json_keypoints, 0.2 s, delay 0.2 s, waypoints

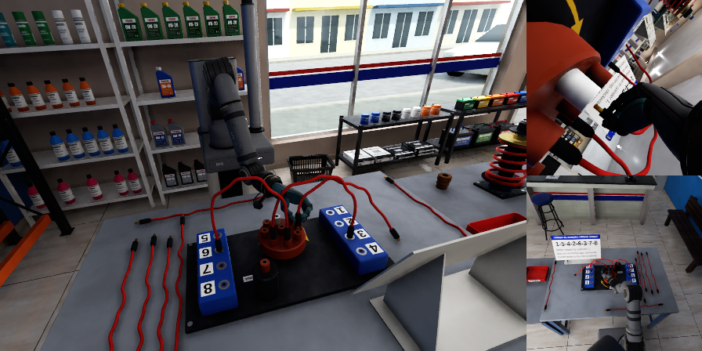R 635 117 133, 98 -17 -14, 17 99 -1, 10, tips 12 27 104, 17 50 105, 2 50 105. Base. Camera 1101 -66 531, -86 18 -48, 24 97 -5
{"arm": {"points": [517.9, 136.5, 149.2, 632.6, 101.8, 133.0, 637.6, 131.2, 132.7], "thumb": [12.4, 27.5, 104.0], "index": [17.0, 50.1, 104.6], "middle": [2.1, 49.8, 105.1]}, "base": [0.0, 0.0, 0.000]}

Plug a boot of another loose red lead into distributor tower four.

{"arm": {"points": [518.0, 136.5, 140.2, 633.2, 106.6, 121.6, 636.5, 126.4, 121.4], "thumb": [13.4, 49.5, 95.0], "index": [16.7, 36.3, 98.8], "middle": [3.8, 41.1, 101.0]}, "base": [-0.1, 0.2, 0.000]}
